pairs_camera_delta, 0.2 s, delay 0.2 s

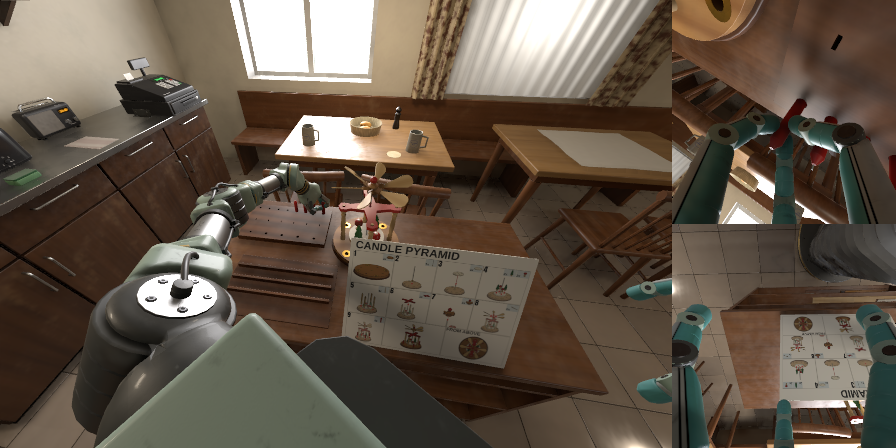R 400 149 245, 0 72 69, -77 -44 46, 142, tips 0 -82 147, 71 41 147, -71 41 147. L -58 -79 945, 42 34 84, -62 78 -1, 11, tips 0 14 146, 12 -7 146, -11 -6 146. Base. Head 40 44. Camera 669, 0 -72 -69

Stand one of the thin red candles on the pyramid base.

R: position x=+0 y=+0 z=+0 rotation rx=+0.1 ry=-0.1 rz=+0.1 | L: position x=+19 y=-12 z=-33 rotation rx=-0.5 ry=+4.8 rz=+7.6 grip=-11 thumb thumb_x=+0 thumb_y=-7 thumb_z=-3 index index_x=-9 index_y=+5 index_z=-4 middle middle_x=+9 middle_y=+4 middle_z=-4 | base forward=+0 left=+0 turn_left=+0.0
